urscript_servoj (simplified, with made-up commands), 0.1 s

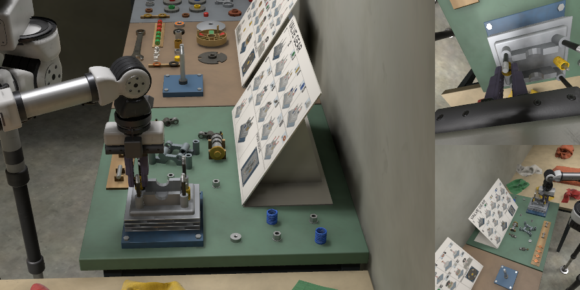R joints 112 98 -76 132 -74 95 -69, 481 -241 101, 0 0 -100, 100 1 0, 15. Torso joints 585. Base. Camera 626 -1435 890, 1 86 -51, 100 -2 -1
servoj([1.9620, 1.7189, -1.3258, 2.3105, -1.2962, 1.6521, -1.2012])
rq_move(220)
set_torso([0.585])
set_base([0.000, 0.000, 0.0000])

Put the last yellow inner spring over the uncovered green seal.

servoj([1.9624, 1.7117, -1.3409, 2.3159, -1.3114, 1.6448, -1.1994])
rq_move(255)
